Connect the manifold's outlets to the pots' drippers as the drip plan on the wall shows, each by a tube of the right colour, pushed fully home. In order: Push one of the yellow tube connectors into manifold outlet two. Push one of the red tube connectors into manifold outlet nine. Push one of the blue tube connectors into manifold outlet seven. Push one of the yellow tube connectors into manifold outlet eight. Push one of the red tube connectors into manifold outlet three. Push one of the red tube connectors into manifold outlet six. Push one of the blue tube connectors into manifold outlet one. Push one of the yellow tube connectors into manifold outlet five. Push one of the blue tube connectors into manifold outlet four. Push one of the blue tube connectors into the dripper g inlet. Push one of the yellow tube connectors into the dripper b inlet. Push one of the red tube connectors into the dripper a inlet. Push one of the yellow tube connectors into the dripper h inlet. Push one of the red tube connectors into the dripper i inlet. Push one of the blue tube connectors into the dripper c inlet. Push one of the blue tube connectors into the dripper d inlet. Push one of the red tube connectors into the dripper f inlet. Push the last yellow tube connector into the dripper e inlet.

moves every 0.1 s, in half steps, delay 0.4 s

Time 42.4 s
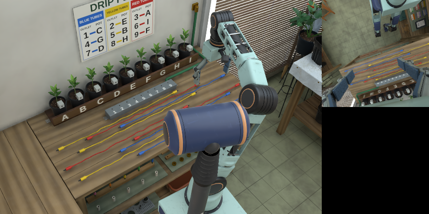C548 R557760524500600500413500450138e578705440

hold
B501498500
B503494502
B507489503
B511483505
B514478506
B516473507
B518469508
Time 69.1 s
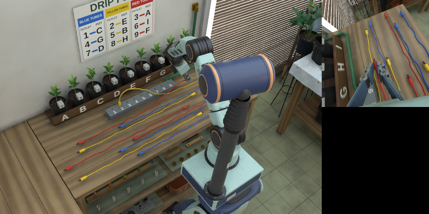C548 R545850619534590526552505415012e543733536

R472482503483506536500
R472482503483508536500
R474488505483508534500
R477494506483506536500
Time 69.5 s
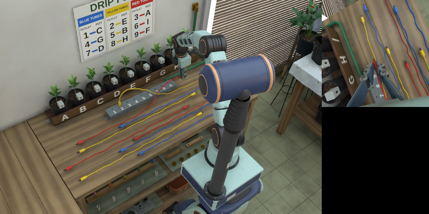C548 R537844620508599512545507411012e559731540

R479504508483506536500
R483510510485508536500
R483514510485508536500
R483514510485506536500
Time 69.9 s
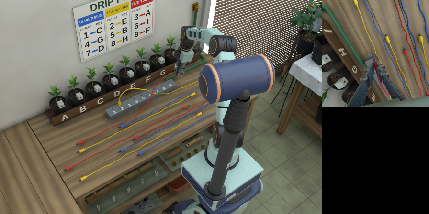C548 R532841620486599502539507408012e567734543

R485514512483506536500
R485514512483508534500
R485516510485508534500
R485516510487506531500
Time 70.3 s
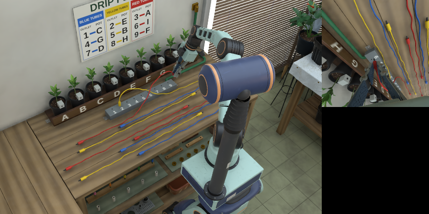C548 R528843622461592492533506406012e577743549

R489520507490504523500
R492524505494504517500
R496524502
R500522502
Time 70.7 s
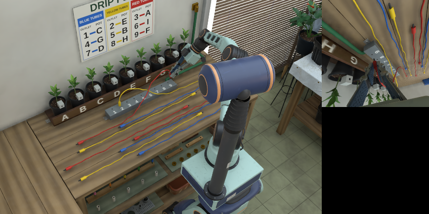C548 R524846625437576484526502404012e587761556

R498514500500500500500
R500508498
hold
hold
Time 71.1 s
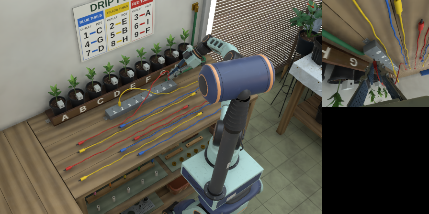C548 R523851626431570483525501403012e588769558

R500500500
hold
hold
R498502500498500500500
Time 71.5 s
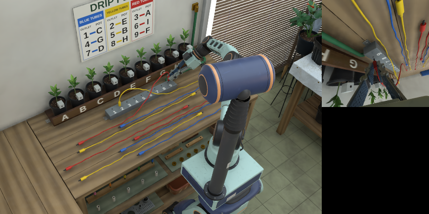C548 R523852625431570483525501403012e589769558

R498502502
R498506504496500500500
R500510504496500500500
R500516500
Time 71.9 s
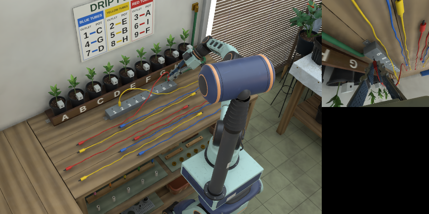C548 R523852625431570483525501403012e588769558

R500520500
R500520500
R502524500
R502526502
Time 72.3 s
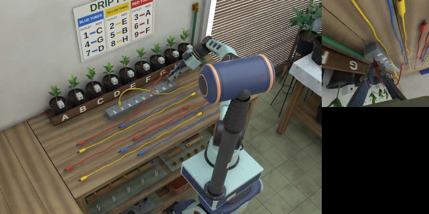C548 R523855626431569481525498403012e587773559

R502526502
hold
R504524502
hold
